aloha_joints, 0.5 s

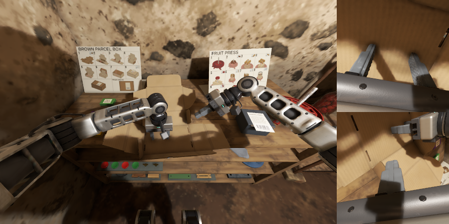R joints 49 46 -49 91 105 -75 26, 462 -132 920, -5 74 -67, -5 67 74, 0. L joints 59 19 -76 92 61 -94 73, 418 39 815, 0 0 -100, -7 100 0, 60. Torso joints 406. Base. Head 0 45. Camera 119 0 1281, 71 0 -71, 0 -100 0
[1.025, 0.330, -1.323, 1.607, 1.064, -1.638, 1.269, 0.54, 0.850, 0.800, -0.850, 1.583, 1.830, -1.310, 0.452, 0.00, 0.406, 0.000, 0.000, 0.000, -0.001, 0.786]

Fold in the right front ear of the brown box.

[1.014, 0.326, -1.331, 1.590, 1.058, -1.622, 1.260, 0.55, 0.534, 1.157, -0.720, 1.861, 2.003, -1.197, 0.295, 0.00, 0.405, 0.000, 0.000, 0.000, 0.000, 0.785]
